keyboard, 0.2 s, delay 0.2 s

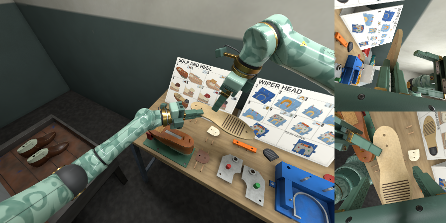R 189 307 352, -16 98 12, 61 0 79, 83. L 129 386 365, 99 1 17, 2 -100 -1, 5. Base. Head 0 46. Camera 1425, 0 72 70, 100 0 0

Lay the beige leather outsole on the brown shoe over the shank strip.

R> a2 f2 w1 L> x5
